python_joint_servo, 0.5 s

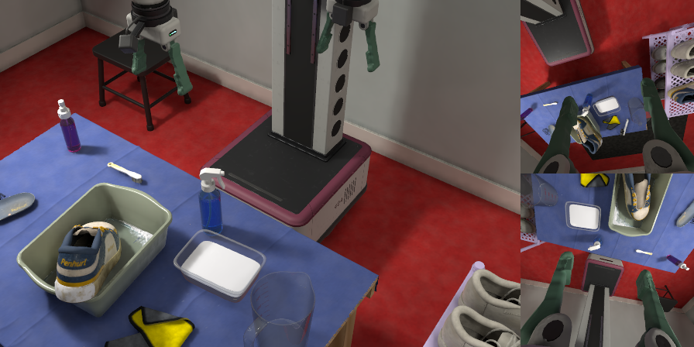R joints 88 -7 31 -164 111 -149, 522 74 448, 0 0 -100, 0 -100 0, 100. L joints 6 99 138 -80 88 -131, 236 299 430, 0 0 -100, 0 100 0, 100. Torso joints 560. Camera 1158 787 1075, -58 -45 -68, -60 80 -1
right.servo_j([1.539, -0.127, 0.536, -2.864, 1.937, -2.597])
right.gripper.move(0.100)
left.servo_j([0.112, 1.724, 2.406, -1.389, 1.529, -2.288])
left.gripper.move(0.100)
torso.move(0.560)

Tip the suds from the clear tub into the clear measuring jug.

right.servo_j([1.547, -0.126, 0.529, -2.860, 1.937, -2.596])
left.servo_j([0.087, 1.780, 2.404, -1.369, 1.474, -2.304])
torso.move(0.517)
